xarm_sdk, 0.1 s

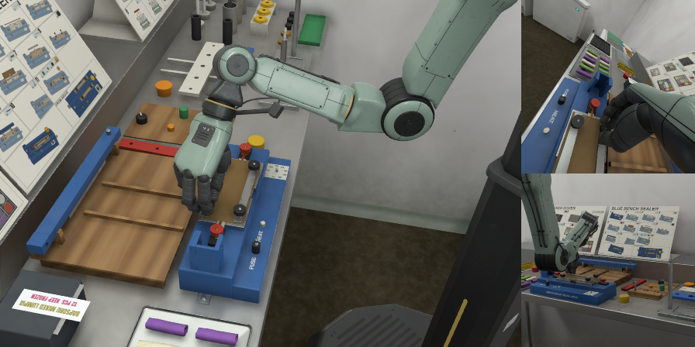R 287 454 99, 0 0 -100, -37 93 0, 14, tips 18 37 149, 31 70 150, 8 71 150, -14 52 67. Base. Camera -379 912 855, 57 -50 -65, -63 -77 4
arm.set_servo_cartesian([287.0, 454.1, 98.6, 180.0, -0.1, -158.0])
arm.set_gripper_position(104)
arm.move_thumb(18.1, 37.2, 148.8)
arm.move_index(30.6, 70.2, 149.7)
arm.move_middle(8.0, 70.7, 149.7)
arm.move_ring(-13.8, 52.0, 67.5)
base.move(0.0, 0.0, 0.0)

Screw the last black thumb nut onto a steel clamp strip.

arm.set_servo_cartesian([286.5, 454.6, 96.5, 180.0, -0.1, -174.9])
arm.set_gripper_position(0)
arm.move_thumb(20.3, 54.0, 144.4)
arm.move_index(29.5, 62.3, 147.3)
arm.move_middle(7.4, 63.0, 146.1)
base.move(-0.1, 0.0, 0.0)
